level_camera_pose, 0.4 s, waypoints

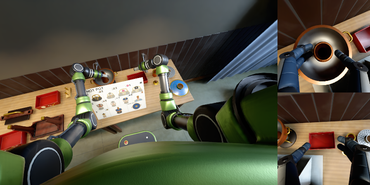R 21 664 544, -19 82 54, 94 0 33, 71, tips 0 -45 145, 12 44 146, -12 44 146. L -305 740 529, 12 84 52, 97 1 -24, 57, tips 0 37 145, 12 -37 147, -12 -37 147. Base. Camera 907, 0 90 44, 100 0 0
R505666386481582554594500533071t500500500i500500500m500500500 L424685382512584552597501476057t500500500i500500500m500500500 B500500500

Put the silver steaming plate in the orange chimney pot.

R505666386481582554594500533072t500499500 L424679382512584552597501476058t500501501
